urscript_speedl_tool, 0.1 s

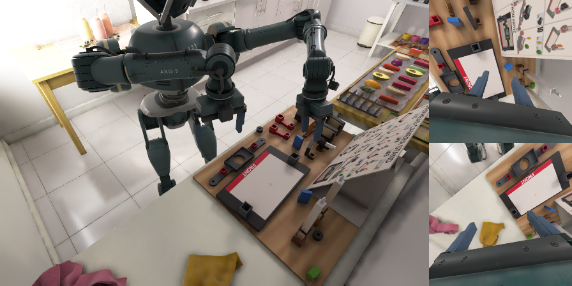R 14 446 475, 0 100 0, 92 0 39, 110. L 311 520 558, 16 97 -17, 32 -21 -92, 50. Base. Camera 1544, 0 71 70, 100 0 0

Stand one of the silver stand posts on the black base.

speedl(in_tool([0.000, 0.000, 0.000, 0.00, 0.00, 0.00]), a=5) # right
rq_move(0) # right
speedl(in_tool([-0.014, 0.204, 0.032, -0.29, 0.17, 1.52]), a=5) # left
rq_move(140) # left
set_base([0.000, 0.000, 0.00])
